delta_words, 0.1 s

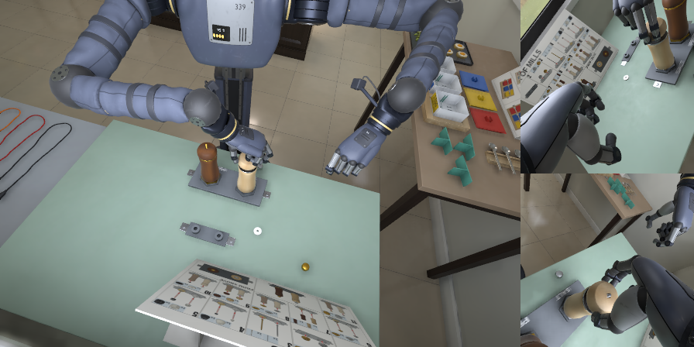R 16 545 408, -1 100 -2, 99 1 13, 48, tips 16 14 124, 24 77 125, 6 77 125, -10 43 56, -22 42 51. L 252 519 378, 0 100 0, 76 0 66, 25, tips 16 -19 107, 16 -75 107, 6 -43 74, -10 -41 66, -21 -39 60. Base. Camera 711, 7 83 55, 100 -9 0

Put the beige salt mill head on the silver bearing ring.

R down 3 away 1 close 15t503522496i497489498m500489498r500500500l500500500 L right 0t500500500i500500500m500500500r500501499l500500500 B500500500
